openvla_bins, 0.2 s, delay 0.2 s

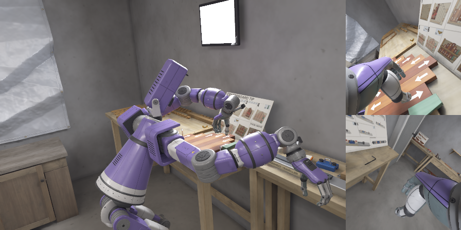R 482 278 934, 10 95 29, 58 18 -80, 46, tips 15 16 125, 20 77 125, 4 77 125, -13 78 122. L 293 98 1608, 10 95 29, 50 20 -84, 46, tips 15 -16 124, 21 -77 126, 4 -78 125, -12 -78 122. Base. Camera 703, -10 -95 -28

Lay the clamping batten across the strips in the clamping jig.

128 128 128 128 128 128 121 128 128 128 128 128 128 128 128 128 128 128 128 128 128 128 128 128 128 123 128 128 128 128 128 128 128 128 128 128 128 128 129 148 128
